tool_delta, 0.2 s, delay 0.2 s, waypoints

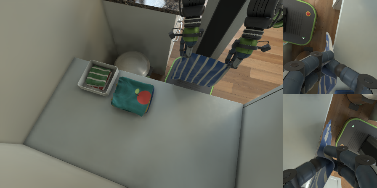R 171 580 430, 0 100 -5, -7 5 100, 0, tips 0 -7 143, 12 0 144, -12 0 145. L 361 580 366, -1 100 -5, -24 -5 -97, 0, tips 0 2 144, 12 -2 147, -12 -3 147. Base. Camera 831, -5 93 37, 100 5 0

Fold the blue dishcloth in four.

R499489535500500499500t500525485i500481489m500482489 L506514532499499500501t500473481i500523486m500524485 B501500500
